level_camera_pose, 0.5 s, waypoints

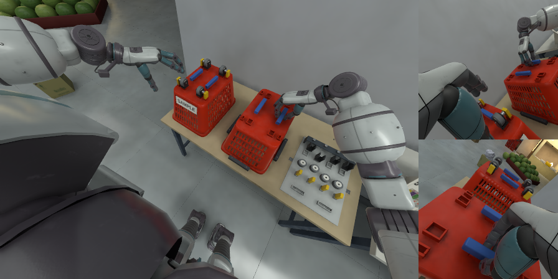R 360 545 442, -1 100 1, -81 -1 58, 14, tips 21 39 153, 29 73 154, 6 74 155. L -178 392 517, 40 91 14, -85 42 -32, 119, tips 21 14 152, 30 -130 154, 6 -130 154. Base. Camera 809, 0 87 49, 100 0 0
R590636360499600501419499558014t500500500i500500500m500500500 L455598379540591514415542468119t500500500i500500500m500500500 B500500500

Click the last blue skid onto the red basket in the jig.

R590639360499600501419499559000t503531488i500478491m501488495
